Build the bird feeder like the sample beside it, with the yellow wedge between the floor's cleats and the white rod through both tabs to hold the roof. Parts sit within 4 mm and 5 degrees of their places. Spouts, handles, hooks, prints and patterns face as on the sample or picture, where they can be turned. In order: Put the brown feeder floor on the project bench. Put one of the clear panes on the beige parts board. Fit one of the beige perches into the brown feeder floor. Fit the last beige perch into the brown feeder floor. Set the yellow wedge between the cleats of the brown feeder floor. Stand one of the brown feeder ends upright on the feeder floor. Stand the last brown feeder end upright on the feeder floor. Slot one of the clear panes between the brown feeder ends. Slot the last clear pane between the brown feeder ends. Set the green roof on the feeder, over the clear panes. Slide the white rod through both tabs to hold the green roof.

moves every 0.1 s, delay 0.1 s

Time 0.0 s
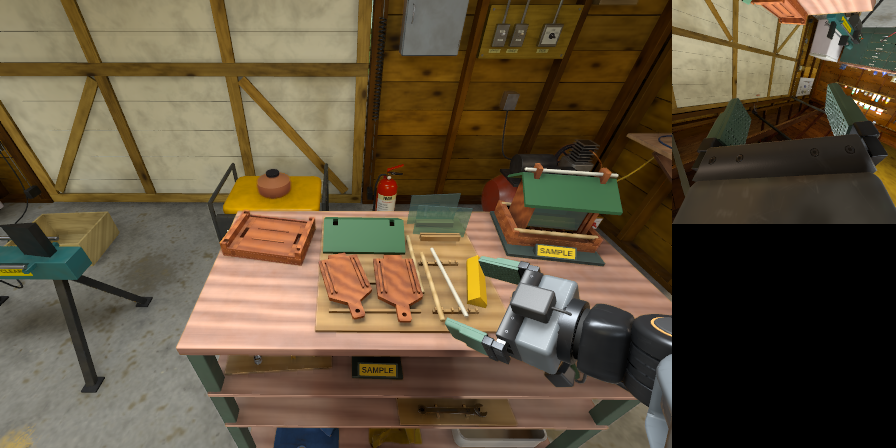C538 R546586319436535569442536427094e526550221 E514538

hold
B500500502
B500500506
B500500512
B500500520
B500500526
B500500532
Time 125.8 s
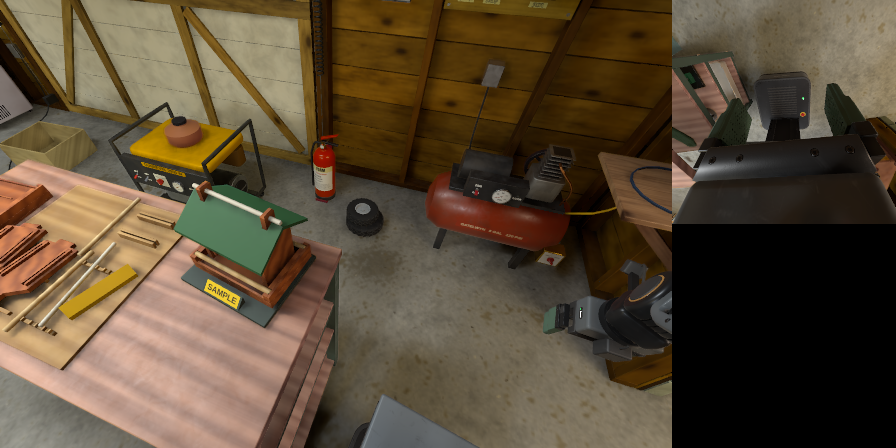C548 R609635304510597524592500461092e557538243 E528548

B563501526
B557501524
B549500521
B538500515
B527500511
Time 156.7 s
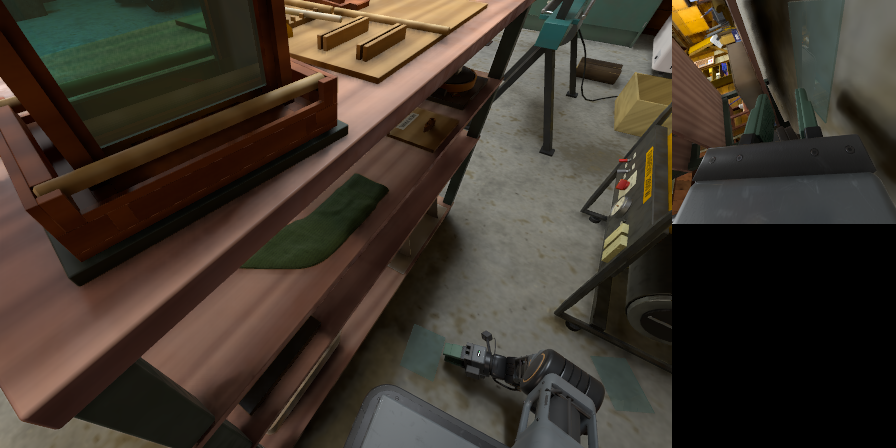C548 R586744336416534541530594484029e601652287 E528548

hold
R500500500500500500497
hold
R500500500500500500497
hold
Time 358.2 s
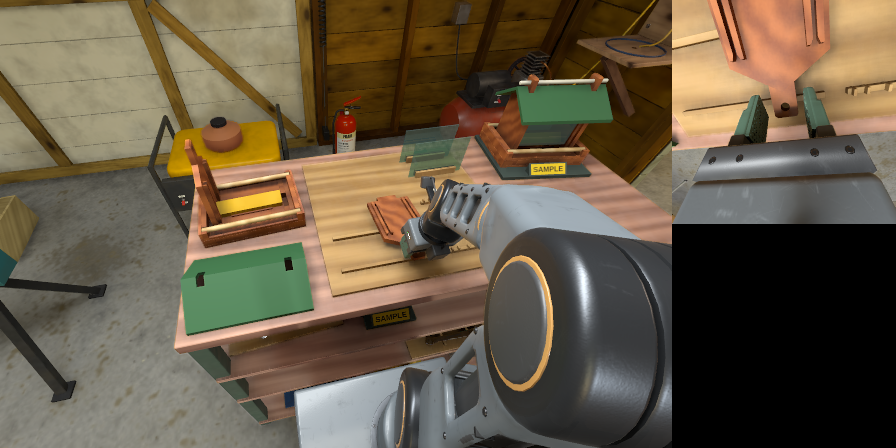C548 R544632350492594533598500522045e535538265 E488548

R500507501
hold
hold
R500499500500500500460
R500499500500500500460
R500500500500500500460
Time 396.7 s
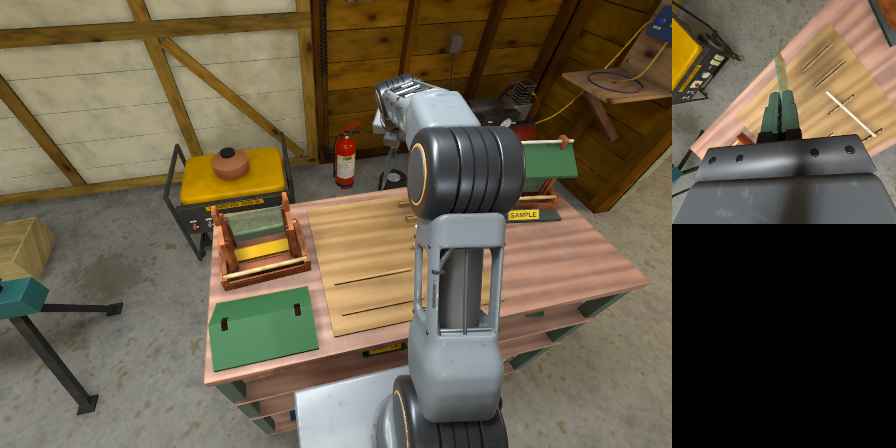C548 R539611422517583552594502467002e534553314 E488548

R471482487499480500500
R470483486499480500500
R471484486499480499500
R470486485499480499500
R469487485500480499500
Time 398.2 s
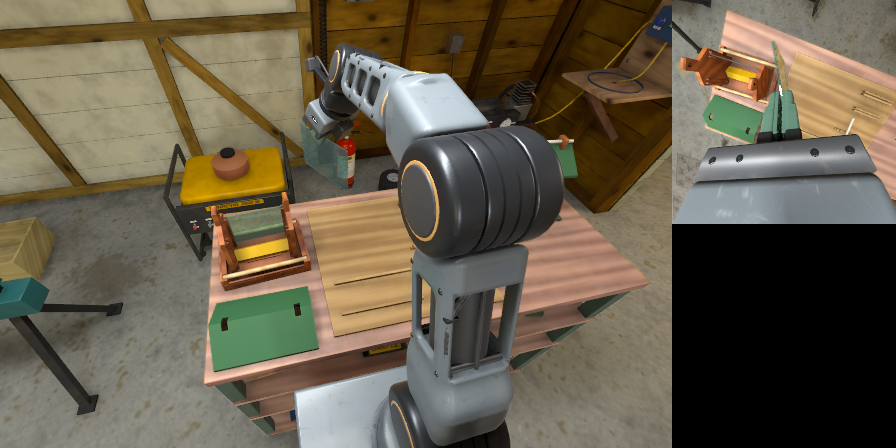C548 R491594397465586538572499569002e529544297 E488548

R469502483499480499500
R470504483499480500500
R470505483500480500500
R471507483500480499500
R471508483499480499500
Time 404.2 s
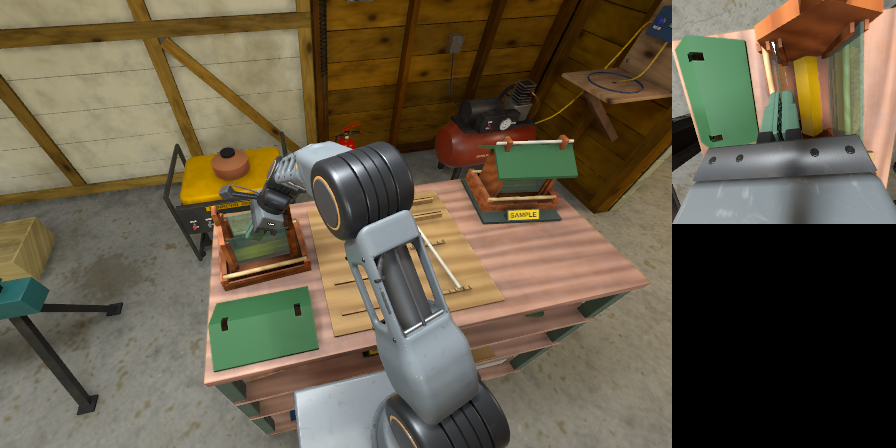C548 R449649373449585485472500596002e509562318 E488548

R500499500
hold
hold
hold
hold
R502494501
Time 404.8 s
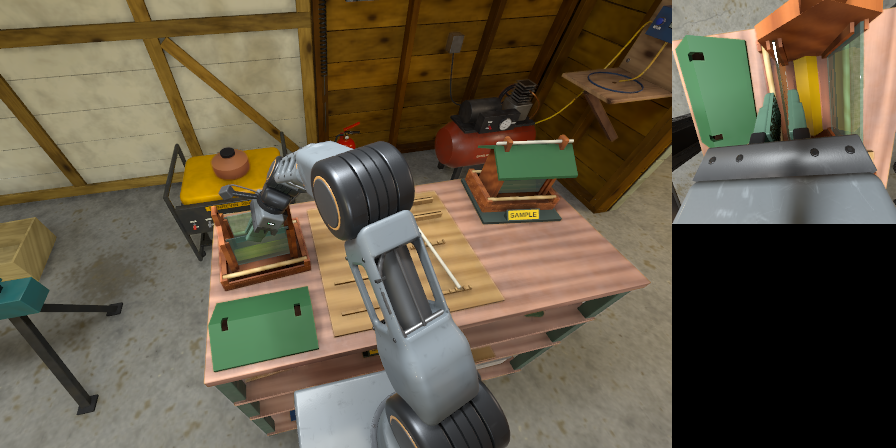C548 R449649373449585485472500596013e509562318 E488548

R503487501500500500533
R505477501498501501500
R507470501496503501500
R510466500491505502500
R513467497487507503500
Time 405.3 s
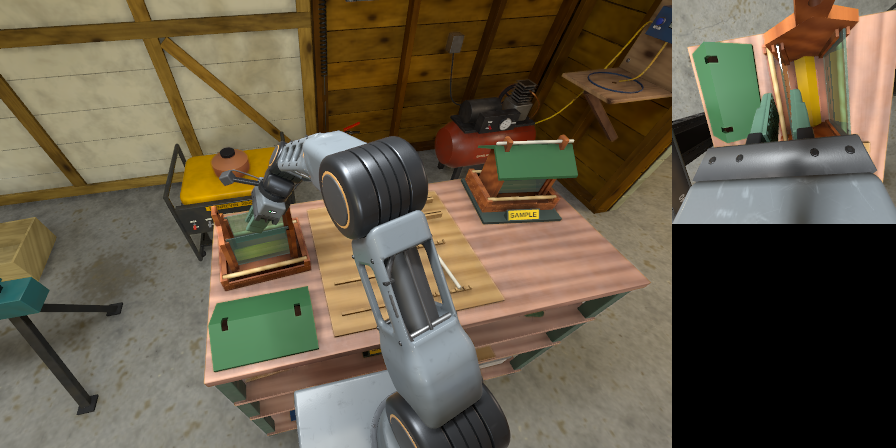C548 R451638373447583483474503597023e511559316 E488548

R516472495484509503500
R518479492484510504500
R520491488484510504500
R522501486484509504500
R522509485484509503500
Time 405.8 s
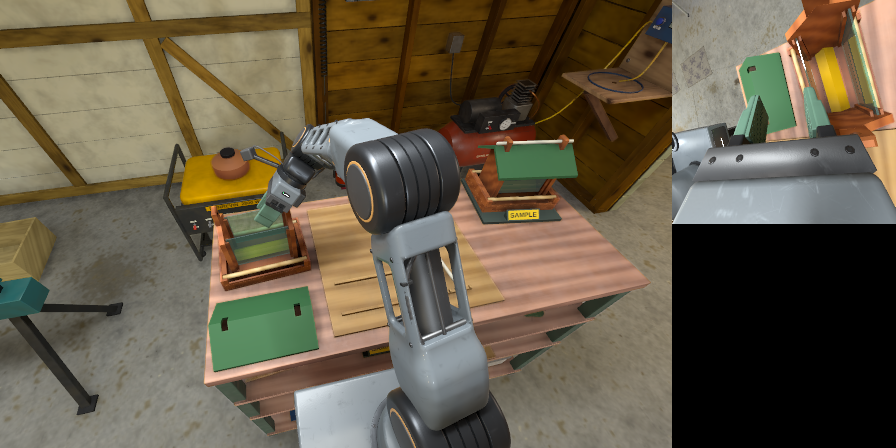C548 R462628368437572470491532594046e519554313 E488548

R521514485484509503500
R521517485484509504500
R521518486484509504500
R521520486484510503500
R520521486483510503500
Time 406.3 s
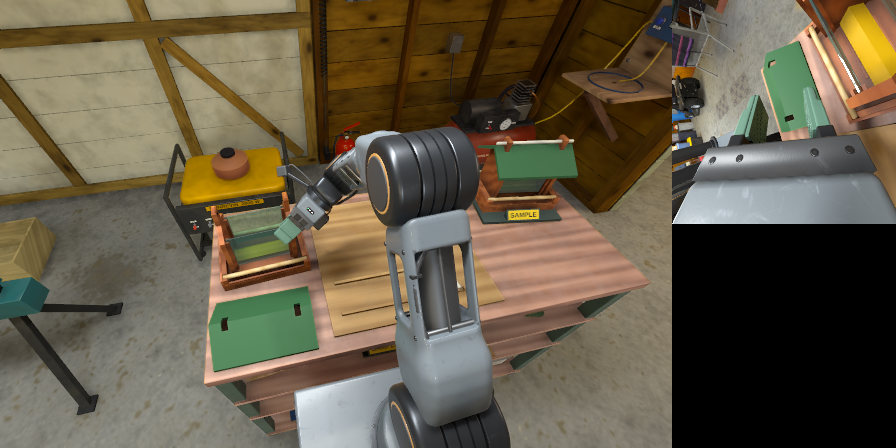C548 R472636361428559463502556583046e523555315 E488548

R520521486484509504500
R520521487484509504500
R520521486484509503500
R520521486484509503500
R520520486484510504500
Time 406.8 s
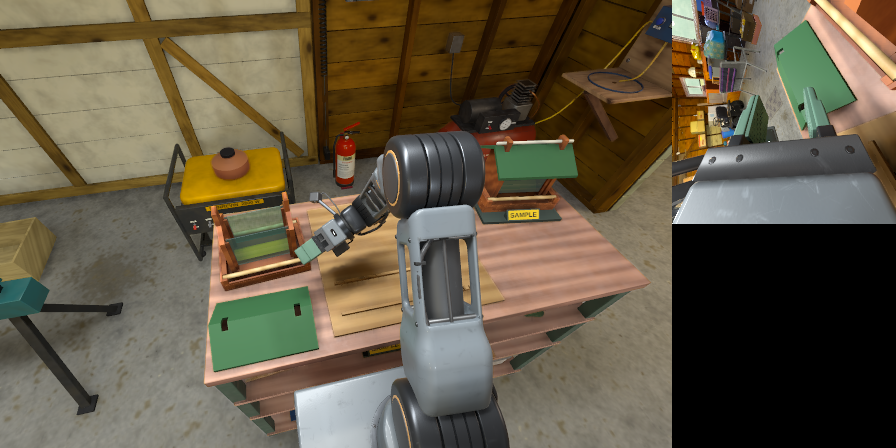C548 R482647354418542461511578562046e529559322 E488548

R520520487484510504500
R520520487484509503500
R519520487484509503500
R518519486484509504500
R517519486484509504500
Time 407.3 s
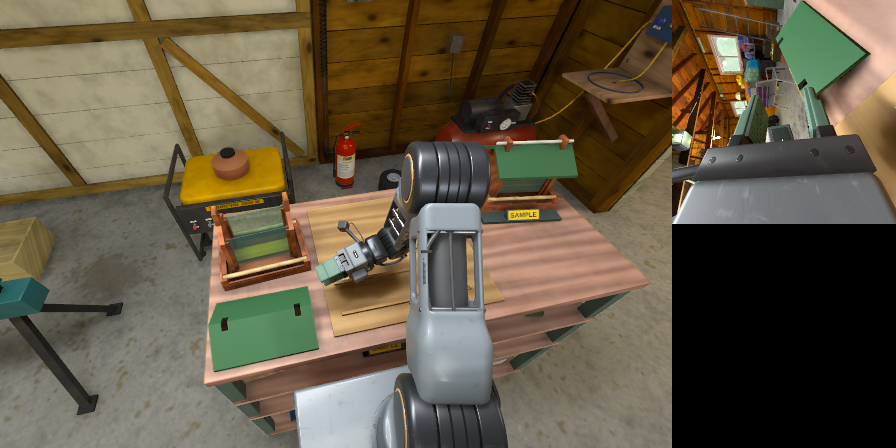C548 R493658347409525467513593534046e537567329 E488548

R514519486484509503500
R509518486485509503500
R500516486487508503500
R491513488489507502500
R486509491493504501500
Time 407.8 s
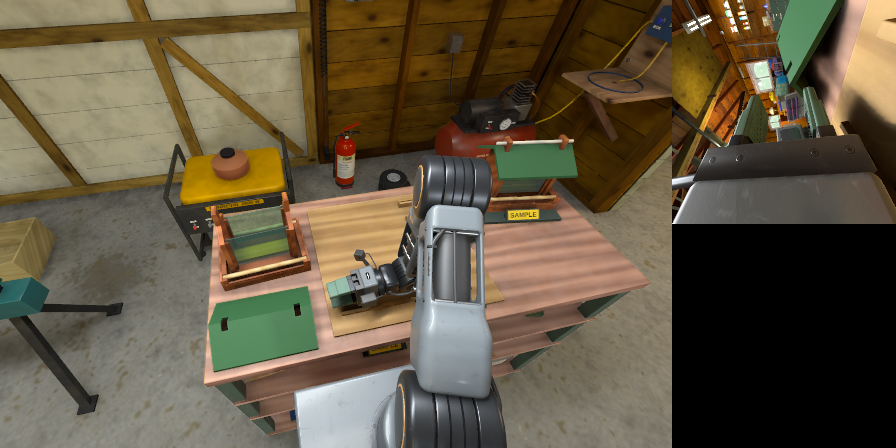C548 R497667340403511477510599506046e544578336 E488548

R487505495
R492502498
R497501499500500500500
R500500500
hold
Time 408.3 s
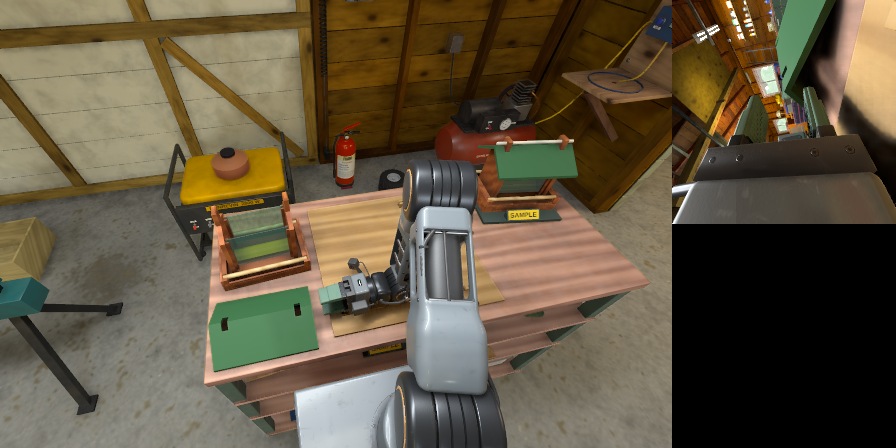C548 R492669338403510479510600502046e540581338 E488548

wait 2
R496501499
R490502498
R485504497
R482504496
R483504496
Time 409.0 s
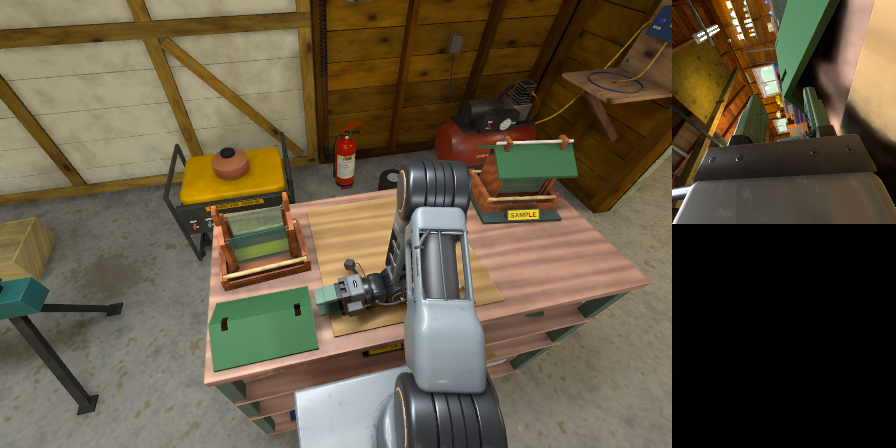C548 R489670338403510479510600502046e537581338 E488548

R485504497
R487503498
R490502498
R494502498500500500460
R498501499500500500460
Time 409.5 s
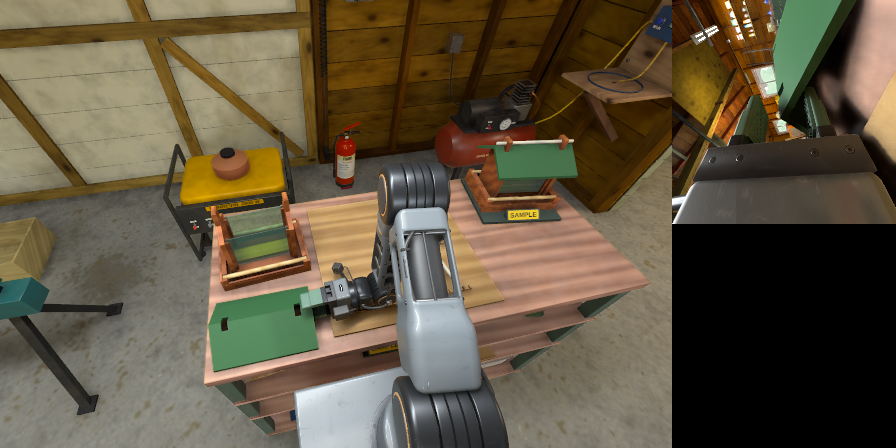C548 R481671336403510479510600502046e530583339 E488548

R499500500500500501460
hold
hold
R500501500500500501461
hold
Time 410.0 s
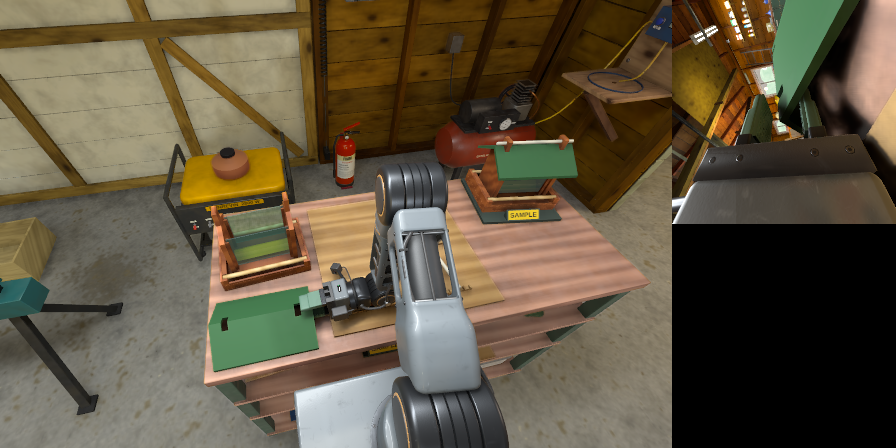C548 R481671336403510479510599502030e530582339 E488548

hold
hold
hold
R500499500
R500493500499500502500
R500487500499500503500
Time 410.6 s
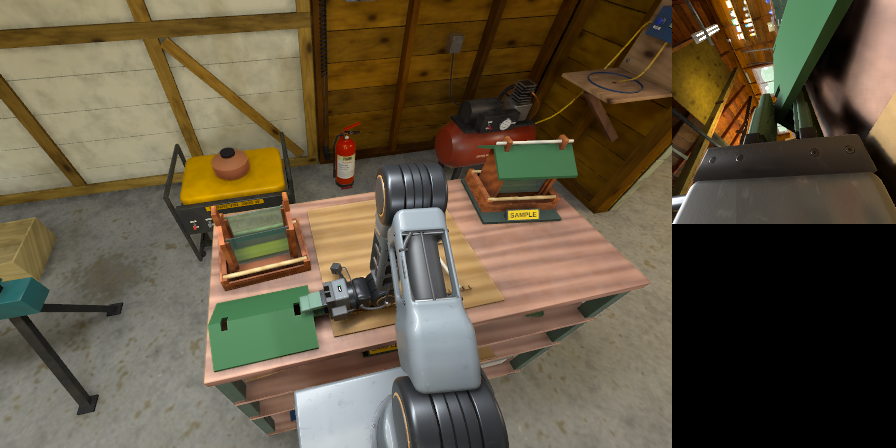C548 R481671336403509479508600502022e530583339 E488548

R501482500499500504500
R501481501499500505500
R501483500499500506500
R500488500499500504500
hold
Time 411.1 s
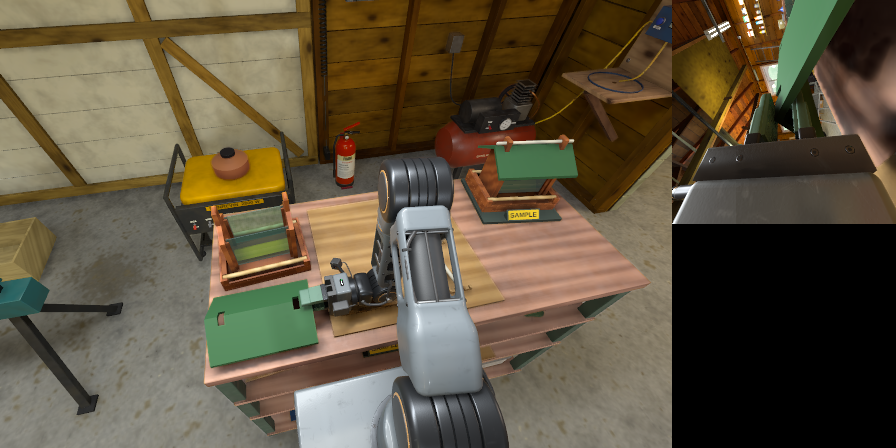C548 R481663336402501478501600500020e531579337 E488548

hold
hold
R500493500
R500485501
R499474503
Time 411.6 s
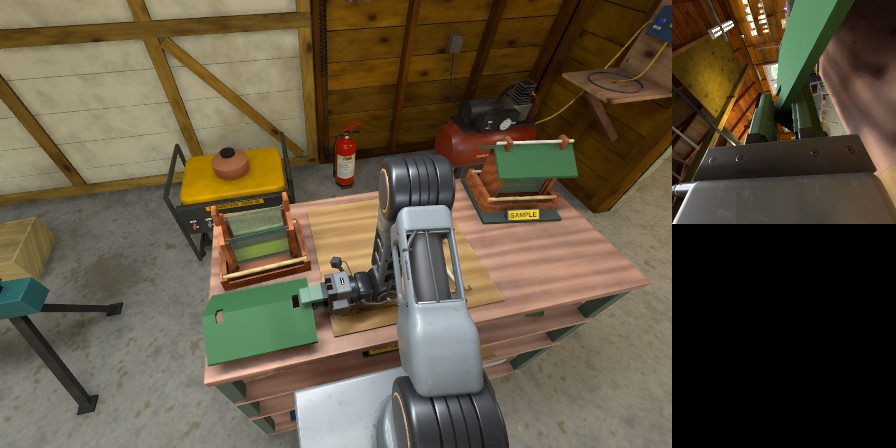C548 R481661336402500478500600500020e531577336 E488548

R499464505
R498455510500499501500
R497450515
R496449521500499501500
R496451525500498501500
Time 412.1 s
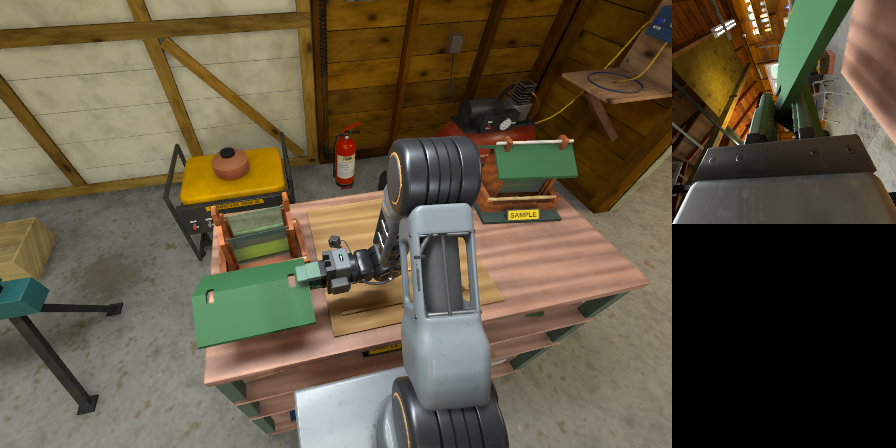C548 R480641340403501477501600500020e531561324 E488548

R496454529
R496456533500499502500
R495460537500499502500
R494466542500498501500
R493478547
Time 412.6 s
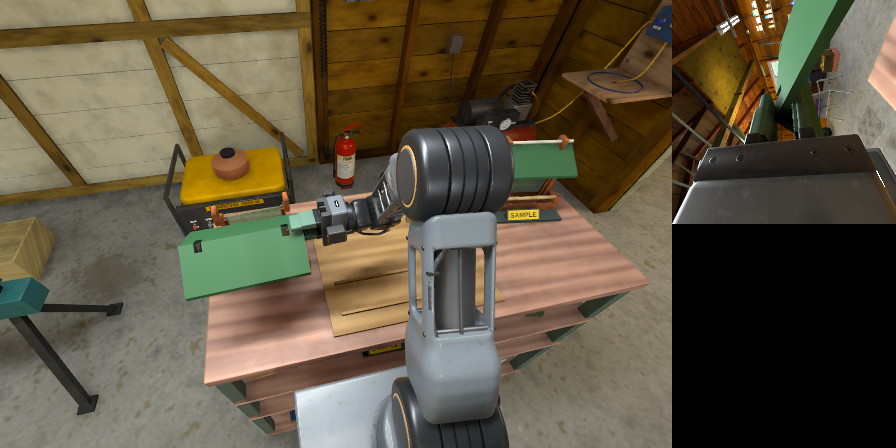C548 R478617356403500474500600500020e531553315 E488548

R492489550500499501500
R491504552500499501500
R492516550
R493525543
R495528532
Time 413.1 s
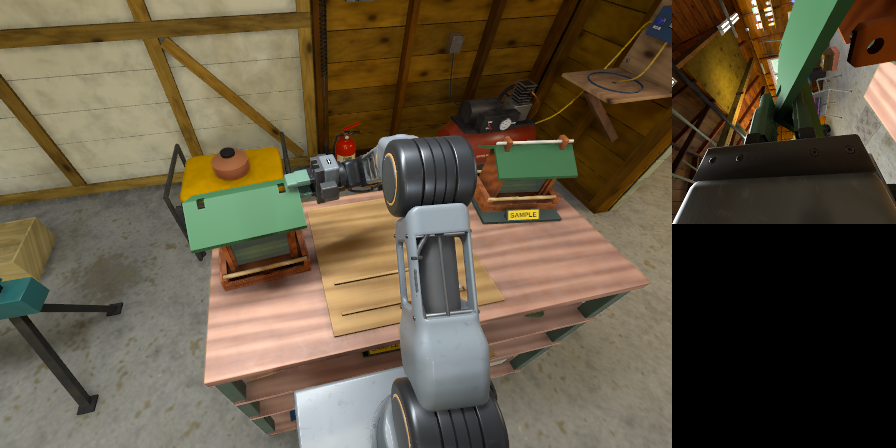C548 R474614381404501471501600500020e529565327 E488548

R497524519
R499518508500500501500
R500509501
hold
hold
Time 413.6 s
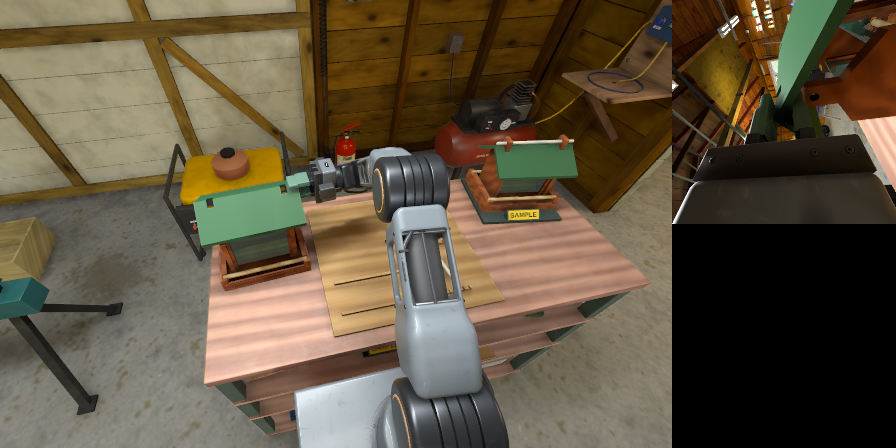C548 R472624390404500471500600500020e528577336 E488548

R500500500
hold
R500502500
R500505500
R500506500
R500506500
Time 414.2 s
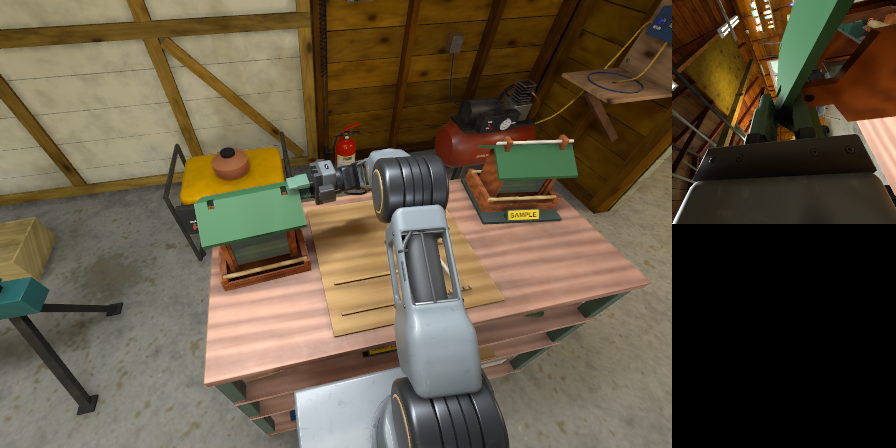C548 R472626390404500471500600500020e528578336 E488548

R500505500
R501505500
R501505500
R500506500
R500506500
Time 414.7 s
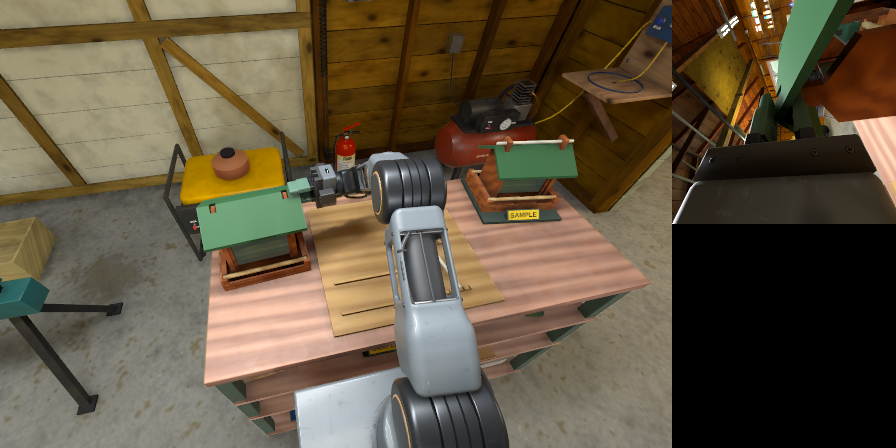C548 R473629390404500471500600500020e528579337 E488548

R500505500
R500505500
R500505500
R500505500
R500505500
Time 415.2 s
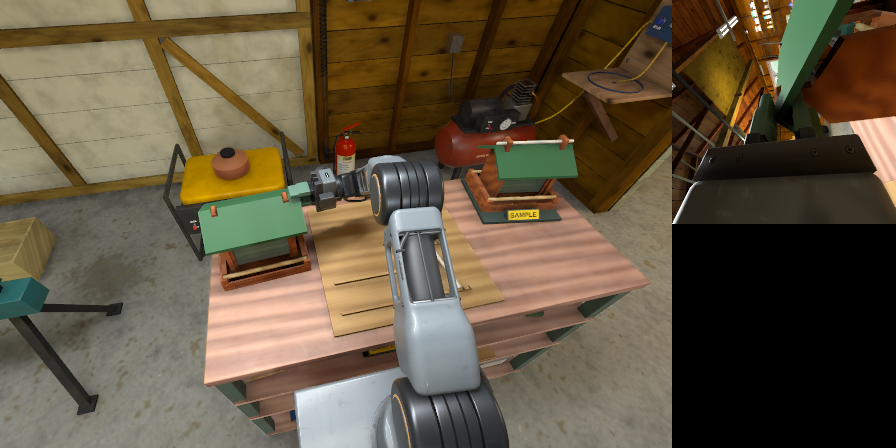C548 R472632391404500471500600500020e528581338 E488548

R500506500
R500506500
R500505500
R500505499
R500506499
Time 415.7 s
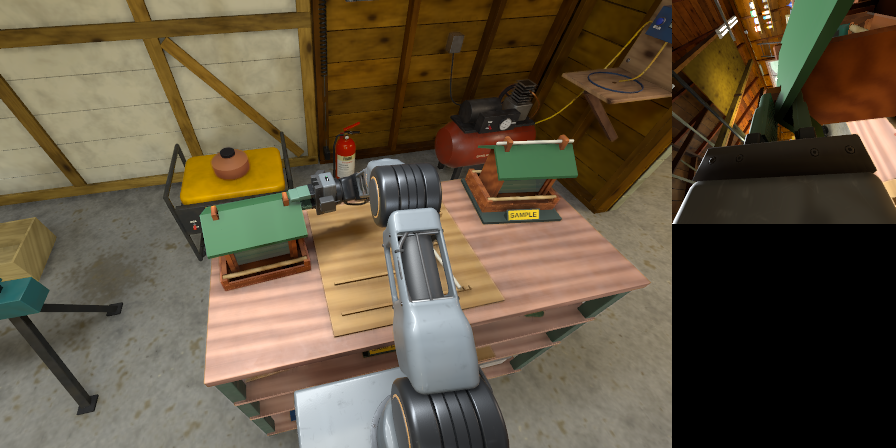C548 R472635391404500471500600501020e528583339 E488548

R500506500
R500505500
R500504500
R500503500
hold
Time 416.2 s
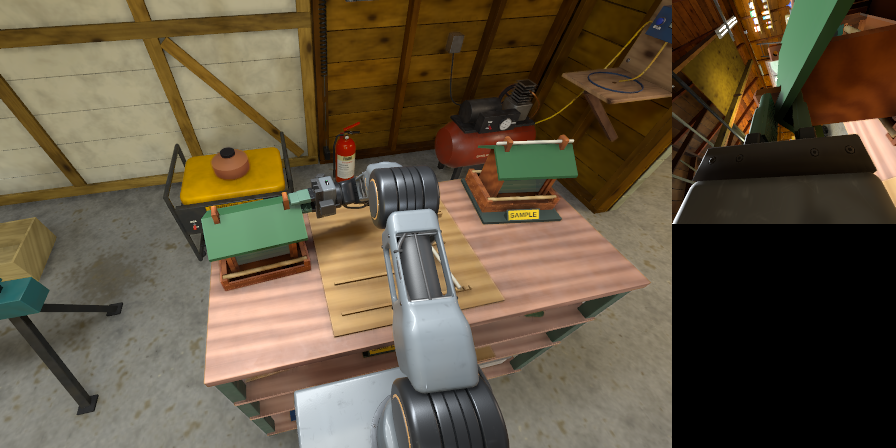C548 R472638391404500471500600500020e528585340 E488548

hold
R500501500500500500510
hold
R500500501
hold
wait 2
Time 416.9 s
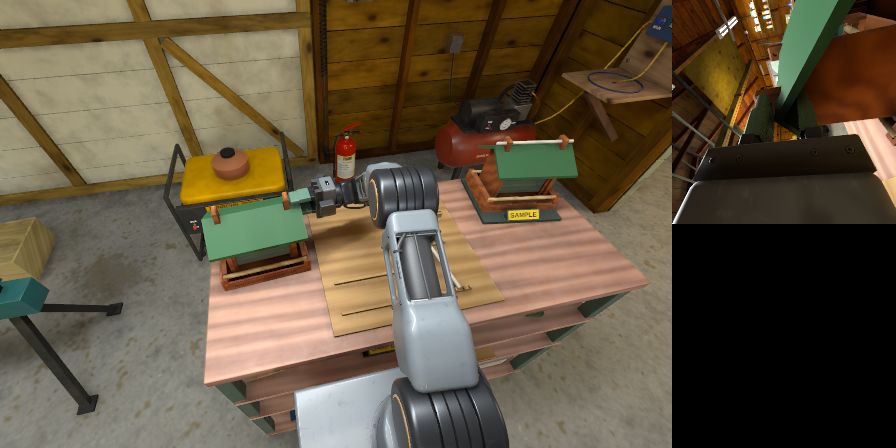C548 R472638391404500471500600500030e528586340 E488548

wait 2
R506500502
R513500504500500500493
R523500507500500498500
R530500508500499495500
R533500508501498490500
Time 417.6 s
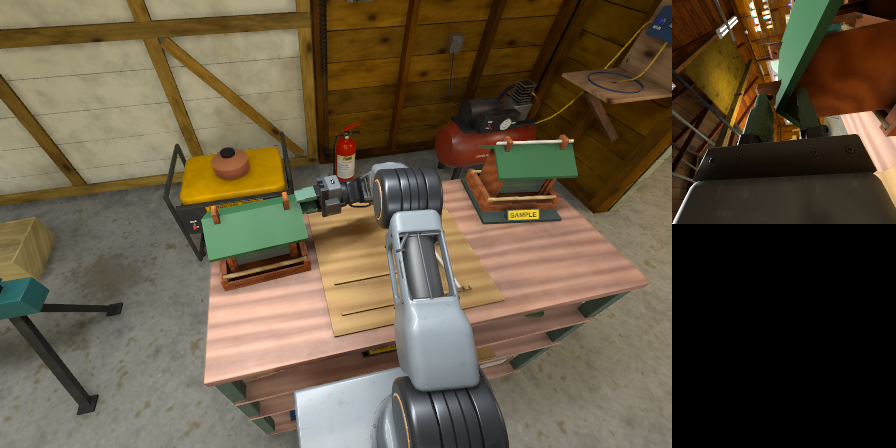C548 R478638392404501471501600500028e530586341 E488548

R533502507502497485500
R533503507503496482500
R534504507503496481500
R535505507503496480500
R536506507503496480500
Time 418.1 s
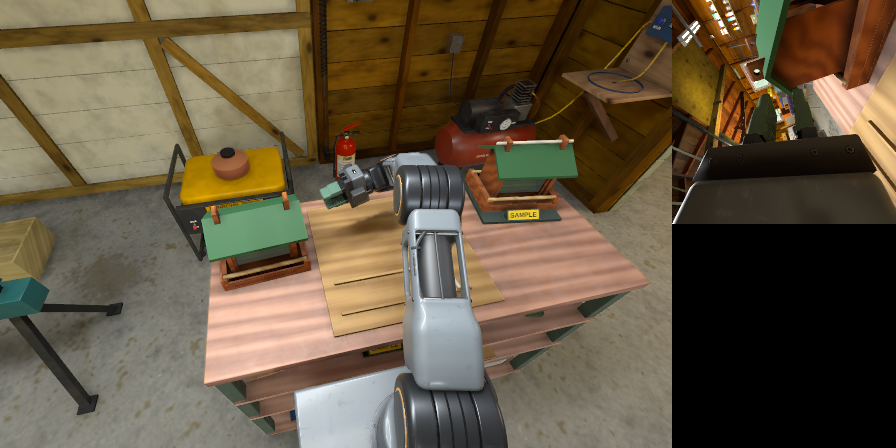C548 R495639396410527466527596504023e538584340 E488548

R536507507503496481500
R537509507503496481500
R538511507503496481500
R537511507503496481500
R537513508503496480500
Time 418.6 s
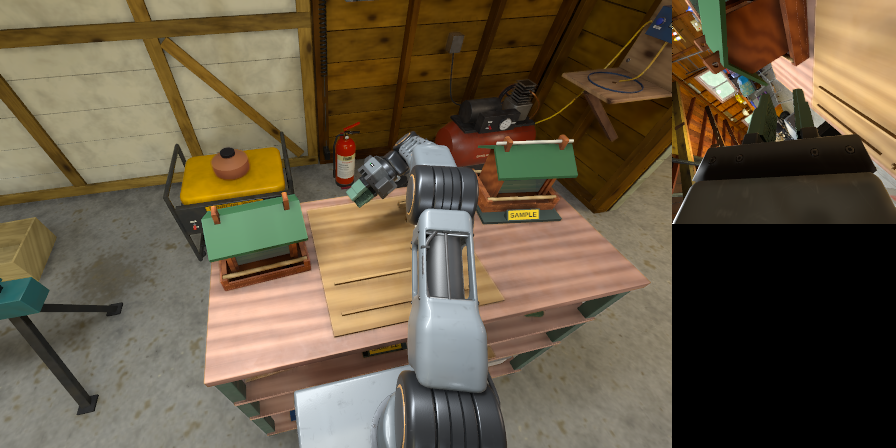C548 R515643400428558463558580512023e543585340 E488548

R537514508502496480500
R537515507502496481500
R537516507503497481500
R537517507503496480500
R536518507503496480500
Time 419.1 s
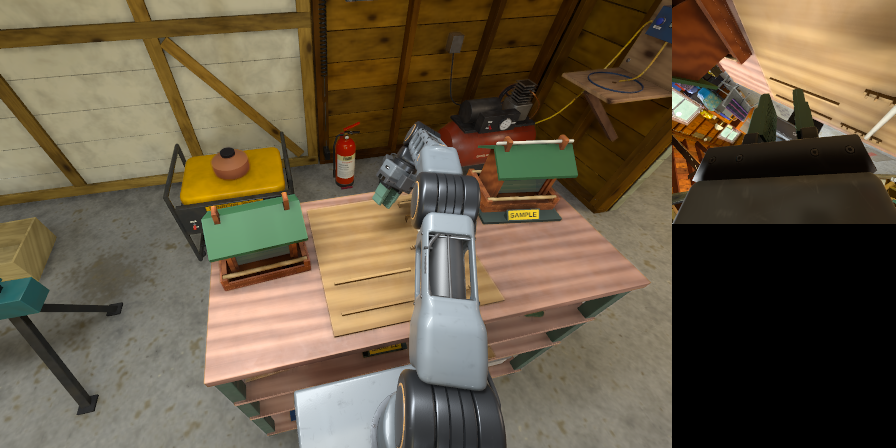C548 R535651404455581462582555519023e546590342 E488548

R535519508503496481500
R534519507503496481500
R533520506503496480500
R532521506503496481500
R529522506502496482500
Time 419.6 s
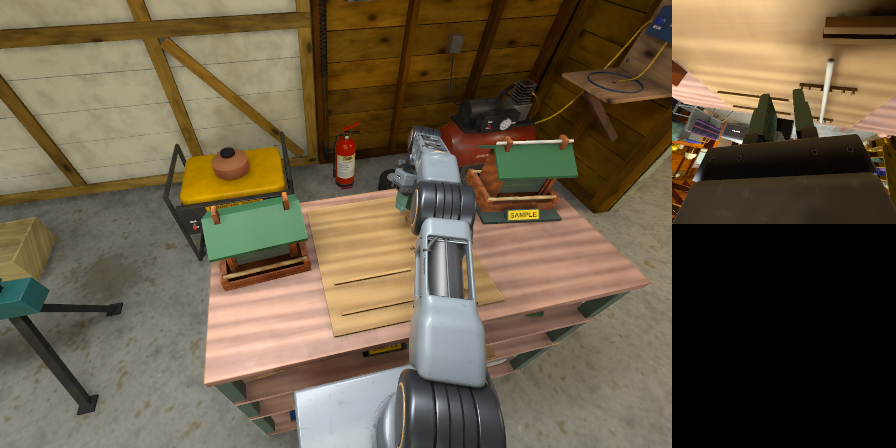C548 R554660408489593465594522527023e547597343 E488548

R524522505502497485500
R515520502502498490500
R507515500501499495500
R502509499
R500504500
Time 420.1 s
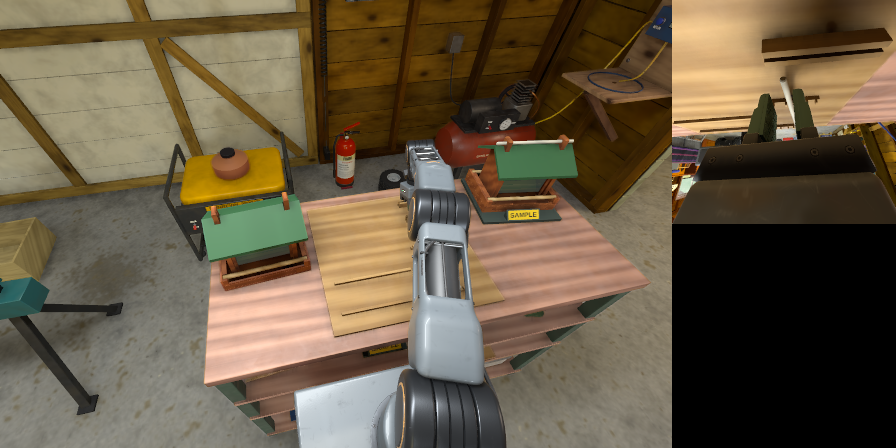C548 R564670409511594468595500531023e547603345 E488548

hold
hold
R500505499
R500511498
R501516497
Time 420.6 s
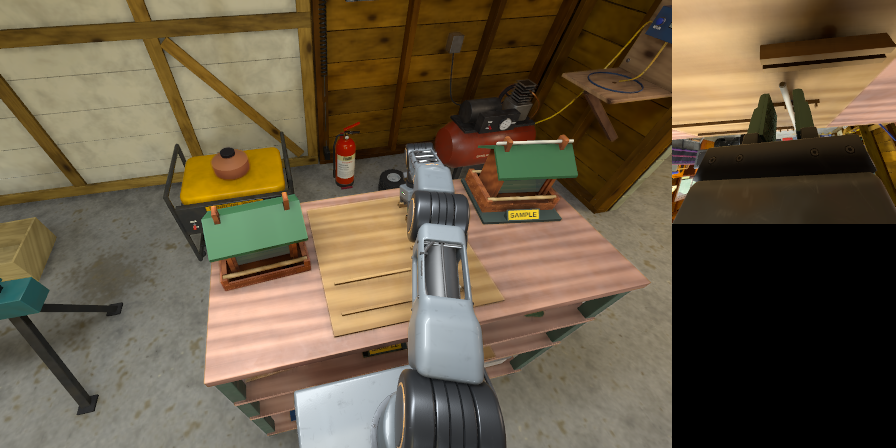C548 R564673409511594467595499532023e547603345 E488548

R501517498
R501515498
R500512498
R500506499
hold
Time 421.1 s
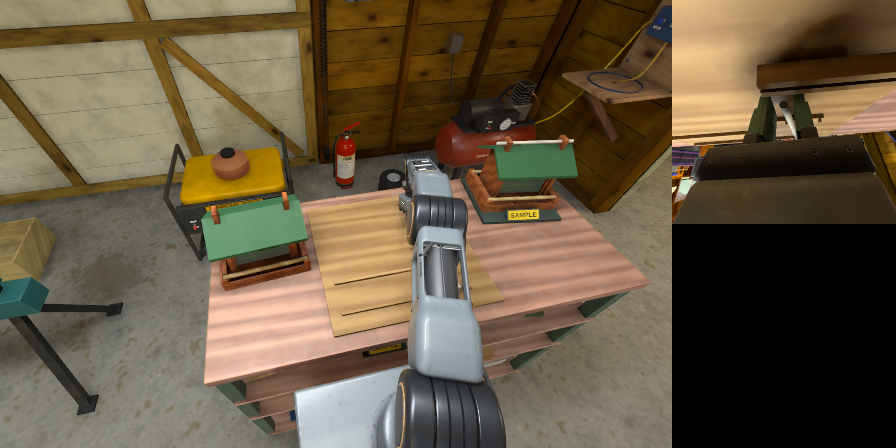C548 R565680408511594467595499532023e547606345 E488548

R500500500
R500500500500500500476
hold
hold
hold
hold
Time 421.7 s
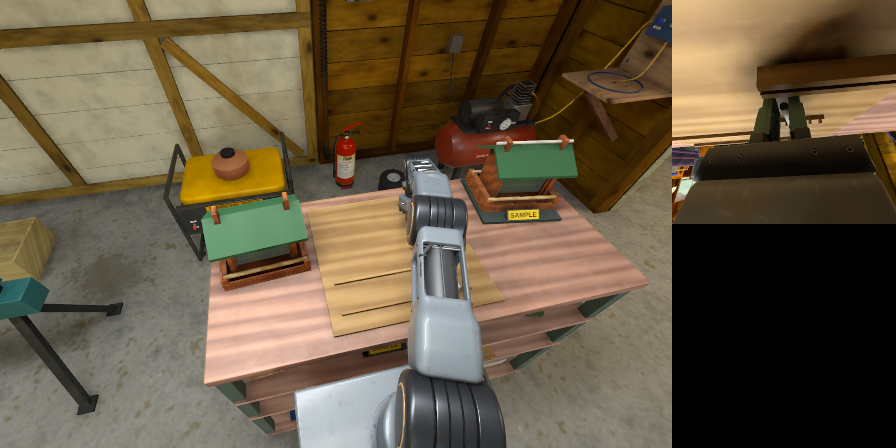C548 R565680408511594468595499532010e547606345 E488548

hold
R500499500
R500494500
R500488500
R500484500
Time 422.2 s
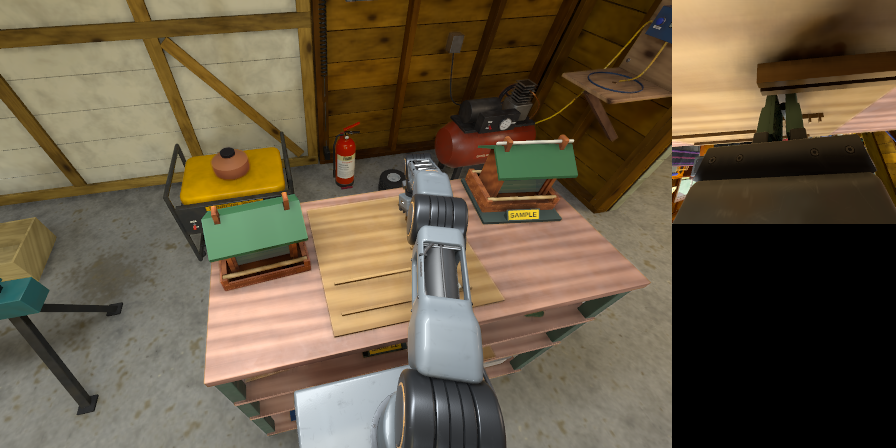C548 R565679408511594468595499532008e547606345 E488548

R500485500
R500491500
hold
hold
R500500500
R500499500
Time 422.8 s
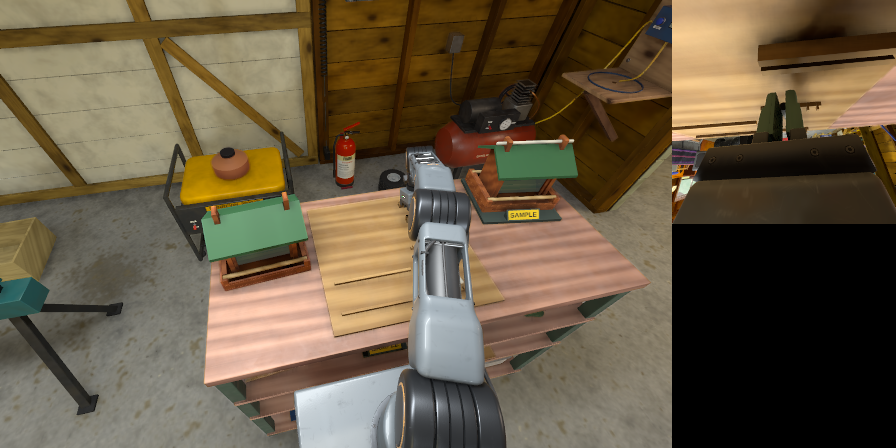C548 R565674408511594468595499532008e547602345 E488548

R500494500
R500487500500502500500
R499480499500507500500
R498475499500512500500
R497473500500516500500
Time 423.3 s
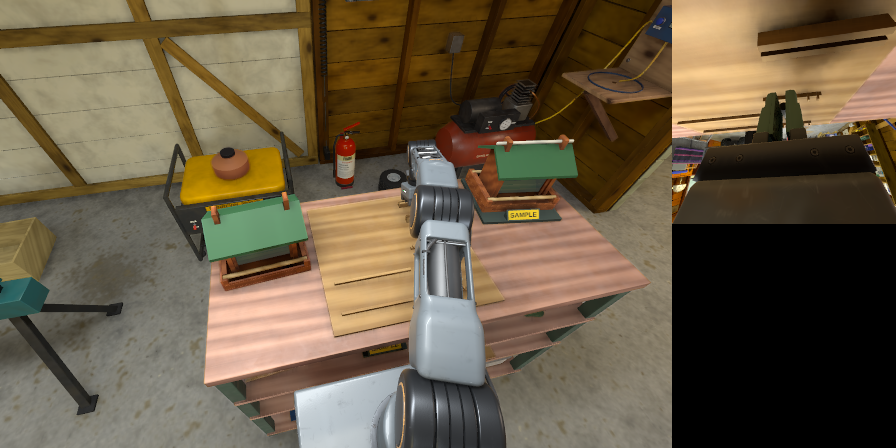C548 R564668408509594467597499525008e547599344 E488548

R496470500500518500500
R495470499499519500500
R494470500500519500500
R493471500500519500500
R492471500500519501500
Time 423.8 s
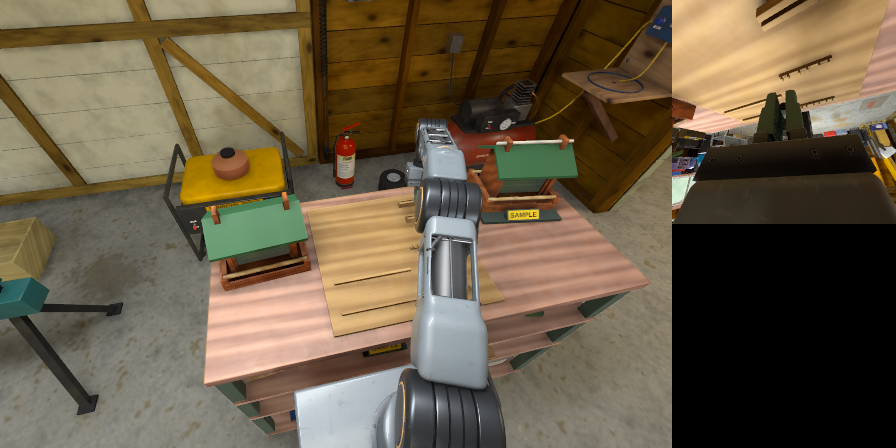C548 R562652408498594466600499492008e548594342 E488548

R491472499499519501500
R490473500499519500500
R489473500500518500500
R487475500500518500500
R486476500500519500500
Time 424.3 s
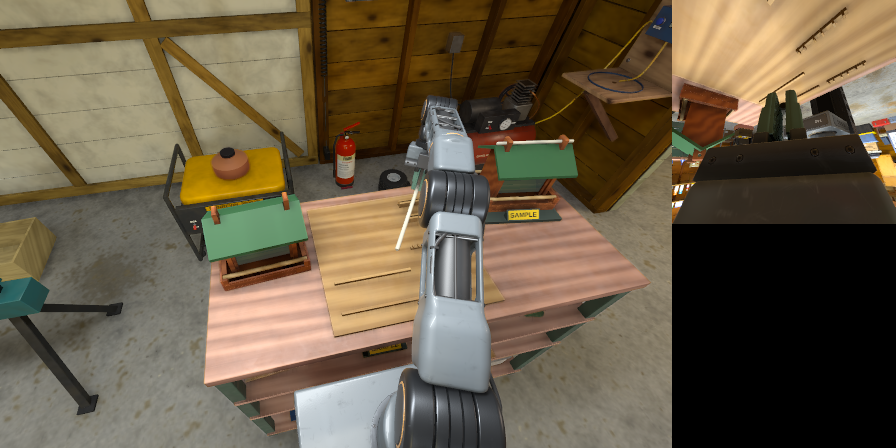C548 R557638407487594469591499459008e549589340 E488548

R485478500500519500500
R483481500500519500500
R481484500500519500500
R480489501500518501500
R479494500500518501500
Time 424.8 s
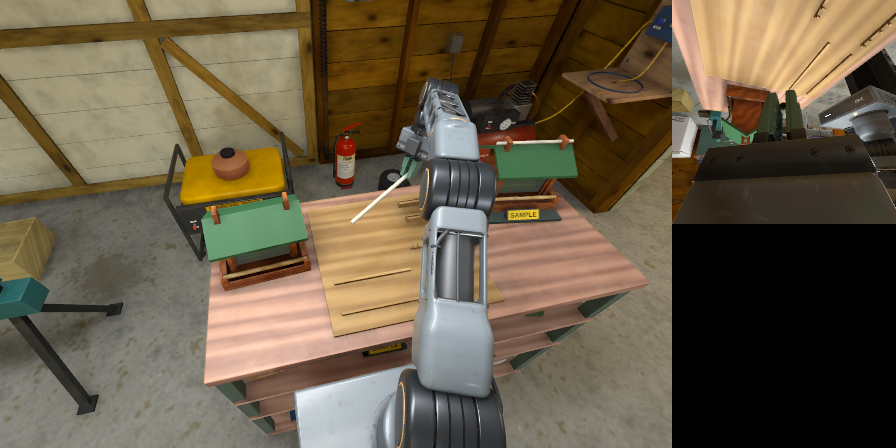C548 R548628408477594475572499430008e547580337 E488548

R479500500500519500500
R479504500500519500500
R480509501500519500500
R482512500500518500500
R484512500500516500500
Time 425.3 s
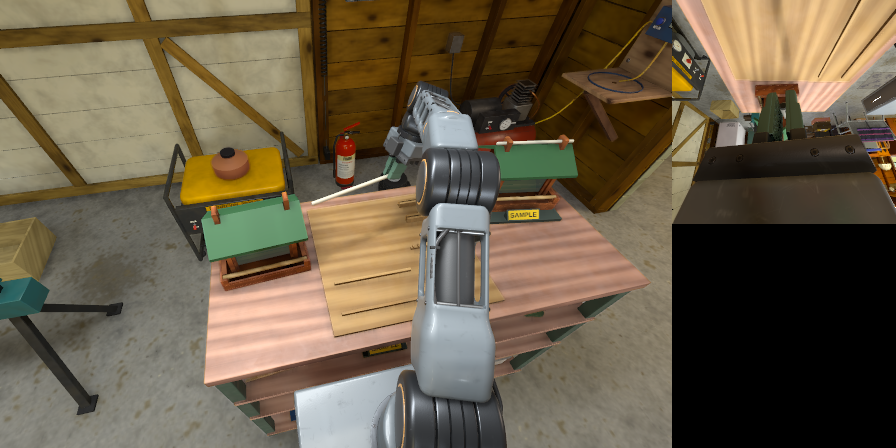C548 R537630408470594484544499410008e543572333 E488548

R485511499500513500500
R487508499500509500500
R489504498
R493501498501501500500
hold
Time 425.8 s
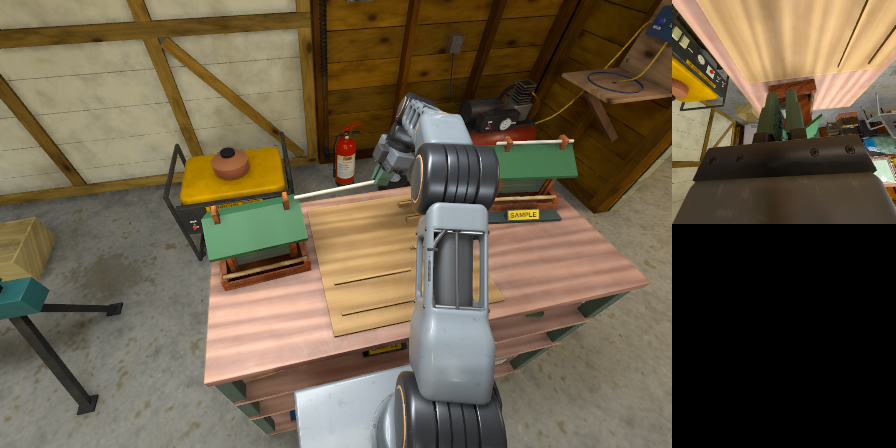C548 R530634407468594490528499404008e540569330 E488548

hold
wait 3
R498499500
R495499499
R494500499
R494500498
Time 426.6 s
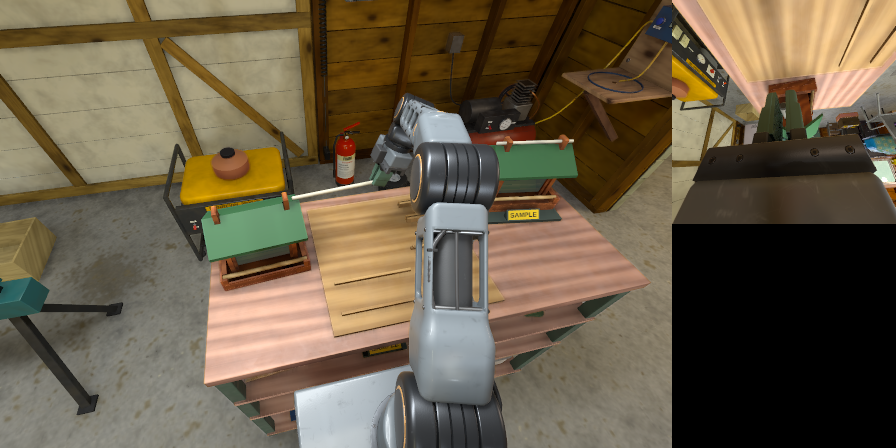C548 R529634407468594490528500404008e540568330 E488548

R494500498
R494499498
R495500499
R495500499
R495500499
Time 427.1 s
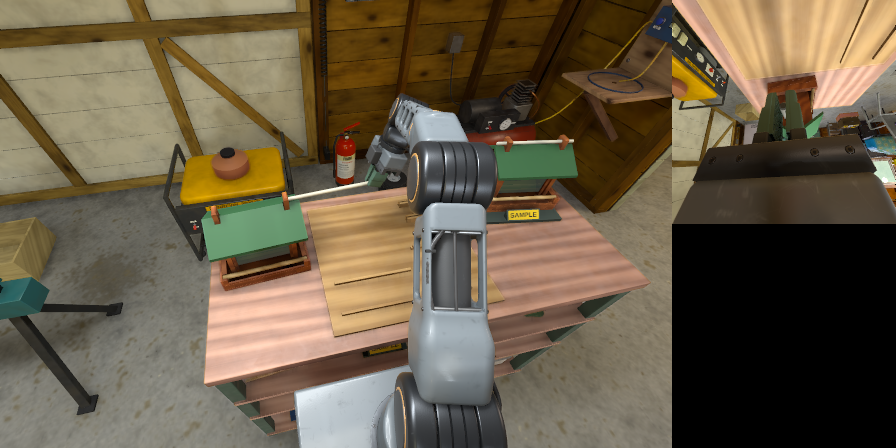C548 R526634406468594491528500404008e538567329 E488548

R495500498
R496500498
R497500499
R497500500
R498500500
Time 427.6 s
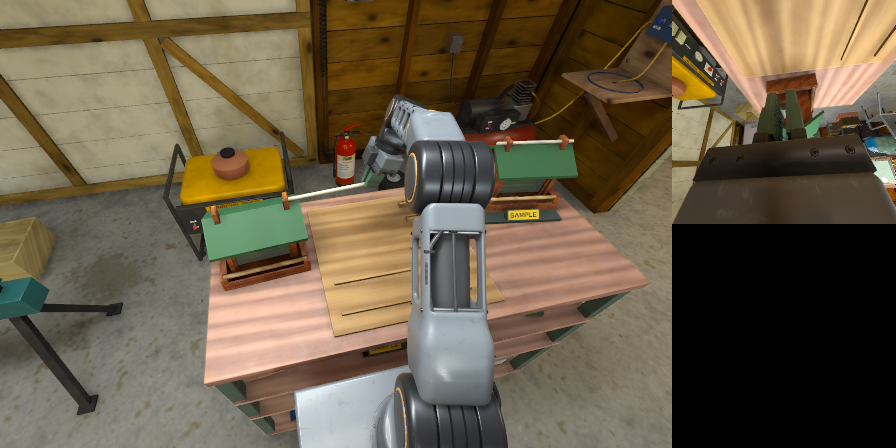C548 R523634405468594490528500404008e537566329 E488548

hold
hold
R495500498
R489500496
R479499494
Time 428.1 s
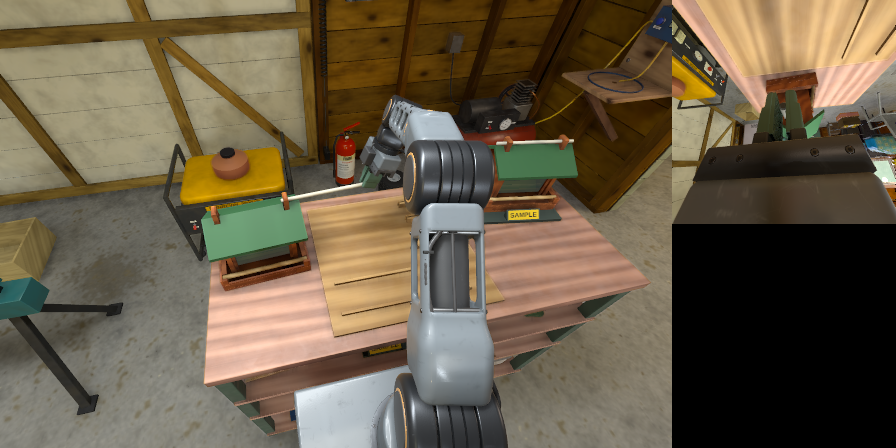C548 R521634405468594491528500404008e536565328 E488548

R471499492
R465500490
R462500488
R461500488
R462500488
